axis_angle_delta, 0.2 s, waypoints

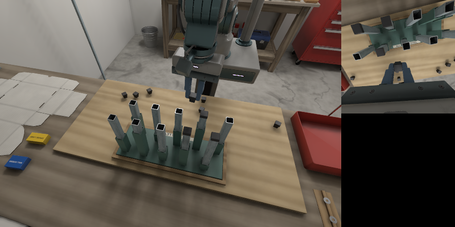R 542 -49 244, -1 1 -100, -12 -99 -1, 20. Base. Camera 873 -30 559, -61 -16 -77, -24 97 -1

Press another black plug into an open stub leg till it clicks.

position: 3.0 -2.2 1.0; rotation: 0.00 0.00 1.00 4.7; gripper: 0.0
base: 0.0 0.0 0.0
